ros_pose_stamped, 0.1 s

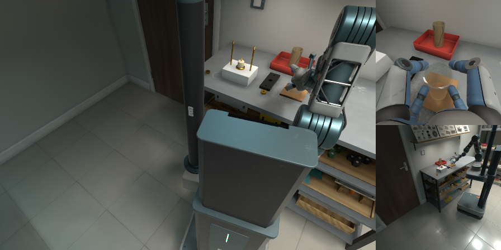R 545 -156 948, 84 7 -53, -31 -74 -60, 73, tips 0 -43 158, 45 0 158, 0 48 158, -48 0 158. Base. Camera -452 12 1564, 63 28 -73, 36 -93 -5
pose: {position: {x: 0.5451, y: -0.1556, z: 0.9481}, orientation: {x: -0.822, y: 0.300, z: -0.439, w: 0.205}}
gripper: {position: 0.0726}
thumb: {thumb_x: 0.0000, thumb_y: -0.0434, thumb_z: 0.1577}
index: {index_x: 0.0455, index_y: 0.0000, index_z: 0.1577}
middle: {middle_x: 0.0000, middle_y: 0.0482, middle_z: 0.1582}
ring: {ring_x: -0.0484, ring_y: 0.0000, ring_z: 0.1583}
base: {forward: 0.0000, left: 0.0000, turn_left: 0.000}

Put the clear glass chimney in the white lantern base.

pose: {position: {x: 0.5452, y: -0.1557, z: 0.9484}, orientation: {x: -0.822, y: 0.300, z: -0.439, w: 0.205}}
gripper: {position: 0.0530}
thumb: {thumb_x: 0.0000, thumb_y: -0.0353, thumb_z: 0.1573}
index: {index_x: 0.0340, index_y: 0.0000, index_z: 0.1576}
middle: {middle_x: 0.0000, middle_y: 0.0488, middle_z: 0.1570}
ring: {ring_x: -0.0500, ring_y: 0.0000, ring_z: 0.1570}
